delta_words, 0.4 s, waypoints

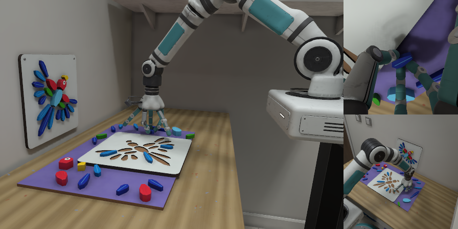R -74 310 1038, 0 100 0, 50 0 87, 19, tips 0 -17 147, 109 -35 133, 10 14 147, -10 14 147, -108 -35 132. Base. Camera 350, 1 23 97, 100 -5 0

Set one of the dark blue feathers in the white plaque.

R left 19 up 12 near 155 cw 20 close 4t500501499i500500500m499499499r501499499l500500500 B500500500
